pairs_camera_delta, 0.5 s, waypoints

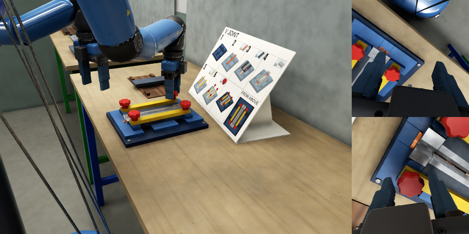R -11 -86 1002, -1 89 45, -35 42 -83, 50. L -241 -103 847, -1 89 45, -81 -27 51, 70. Base. Camera 1303, 1 -89 -45

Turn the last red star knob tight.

R: position x=+0 y=+1 z=+0 rotation rx=-0.1 ry=+0.3 rz=+0.2 grip=-40 | L: position x=+0 y=+0 z=+0 rotation rx=+0.0 ry=+0.0 rz=+0.1 | base forward=+0 left=+0 turn_left=+0.0
